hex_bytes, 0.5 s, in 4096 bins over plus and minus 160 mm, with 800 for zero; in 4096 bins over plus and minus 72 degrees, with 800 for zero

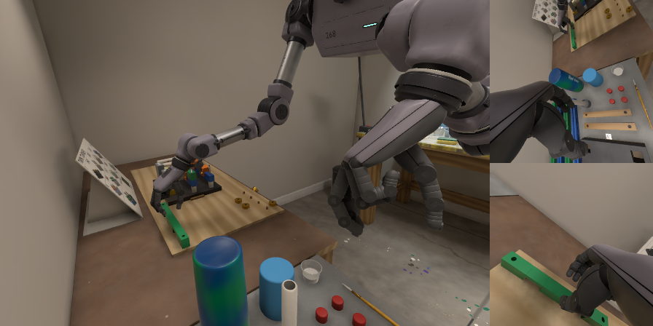R -267 382 693, 1 100 0, -85 1 -53, 35, tips 15 22 124, 23 72 125, 5 72 125, -11 40 66, -27 37 59. L 171 168 249, 16 93 -34, 87 -30 -40, 65, tips 15 -7 125, 24 -86 125, 5 -87 125, -11 -40 66, -27 -37 60. Base. Camera 466, -2 32 95, 100 5 0

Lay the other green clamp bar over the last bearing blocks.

7F38038C1800800800A2E8008008008007F18008007F3800800800800800800800800800800800800800533800800800800800800800800800800800800800800800800800800
